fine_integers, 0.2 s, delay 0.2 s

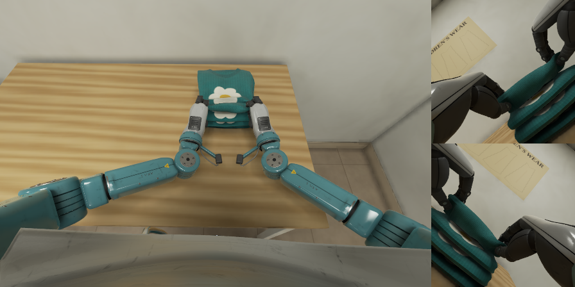R 555 -90 889, 79 14 -59, 59 9 80, 4, tips 15 41 124, 21 60 126, 4 60 126. L 551 60 889, 81 -7 -59, -59 4 -81, 3, tips 16 -42 123, 20 -61 126, 4 -60 126. Base. Camera 117 3 1401, 51 2 -86, 5 -100 0
55540,-9049,88924,15428,18205,9301,375,1550,4097,12380,2094,5969,12613,365,5976,12615,55054,5999,88927,-16024,17301,-8918,316,1641,-4228,12296,2018,-6136,12601,363,-5952,12559,0,0,0

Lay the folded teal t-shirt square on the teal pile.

55216,-9085,88739,15446,18073,9314,0,1740,5881,11627,2005,4521,12086,399,5131,12231,54682,6015,88808,-15961,17250,-8966,5,1705,-5655,11737,1988,-4688,12097,396,-5337,12219,0,1,0
